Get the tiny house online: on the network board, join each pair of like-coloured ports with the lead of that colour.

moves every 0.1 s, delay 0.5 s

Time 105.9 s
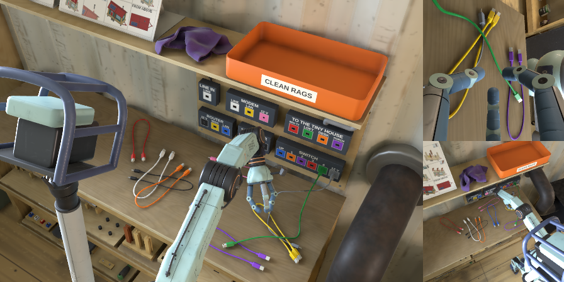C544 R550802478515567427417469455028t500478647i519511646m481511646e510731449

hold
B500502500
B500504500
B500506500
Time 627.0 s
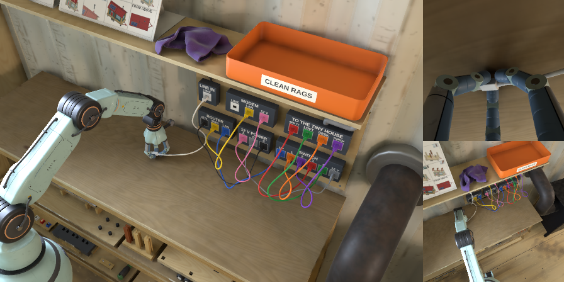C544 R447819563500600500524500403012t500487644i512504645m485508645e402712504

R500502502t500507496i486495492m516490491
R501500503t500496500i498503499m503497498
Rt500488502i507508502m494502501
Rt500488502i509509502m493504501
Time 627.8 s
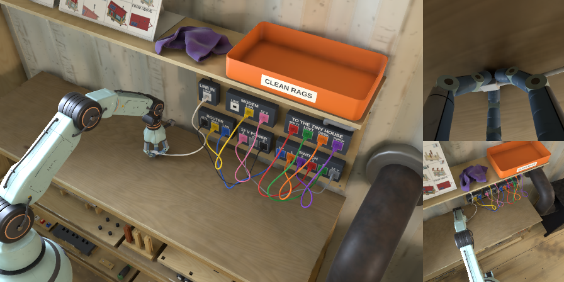C544 R446819565500600500518500402013t500487644i513504645m485509645e402714504

R501479498500495495500t500501500i499499500m501499500
R500481497500490489500t500503499i497497499
R499486497500485485500m502499500
R499490497500481483500
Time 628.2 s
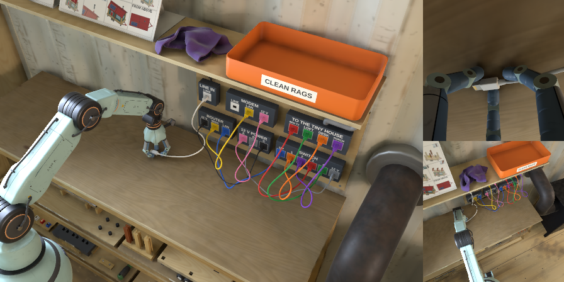C544 R446819565500600500518500402034t500475647i521513646m478512647e402713504

R499492497501480484500i499499500
R499492497502479485500
R500493496502478486500
R500494496502477487500
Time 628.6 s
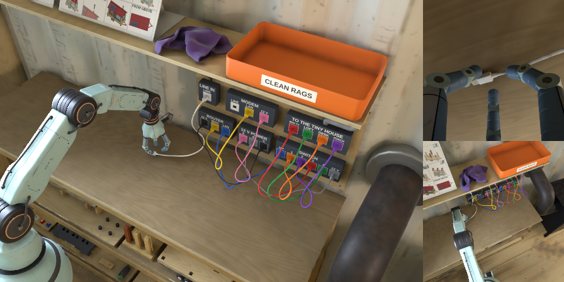C544 R447811564508600501525499403036t500474647i523514647m478513647e398706502

R501495495503476489500
R501495495504476491500
R501495494505476493500
R501495494505475494500
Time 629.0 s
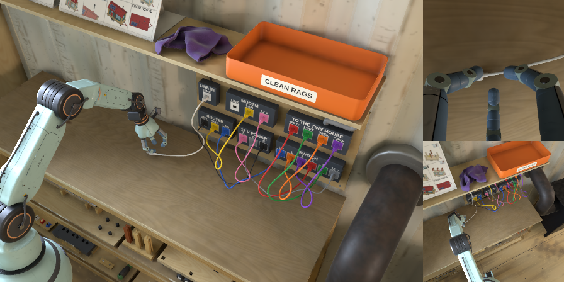C544 R447807563531595508551491415033t500475647i521512647m479512647e391697498

R502495494505475494500
R503495493506476494500
R503496493507476493500
R503497493508476492500
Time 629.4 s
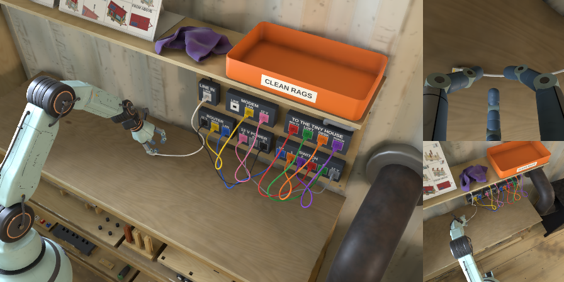C544 R448804562541588526576483438033t500475647i521512647m479512647e389690493

R503497493508476493500
R504497492508475495500
R504498492508475497500
R504498492509475499500
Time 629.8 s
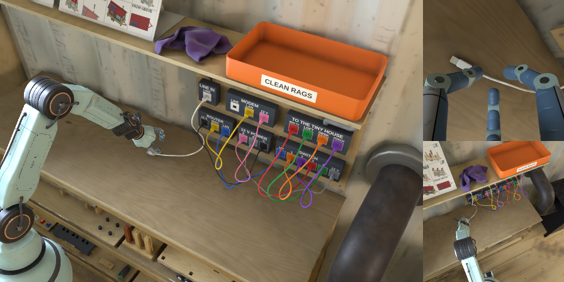C544 R448801560535581547592478468033t500475647i521512647m479512647e391686486

R504499491508475500500
R504500491507475500500
R504501492506474500500
R504503492505474500500
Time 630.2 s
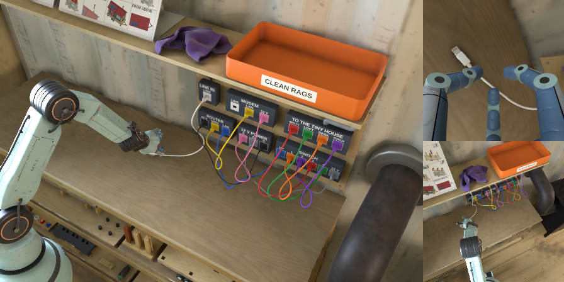C544 R449800557522571567595470501033t500475647i521512647m479512647e397686481

R504506493504474500500
R502510496503475500500
R499516500501483500500
R497519504500493500500
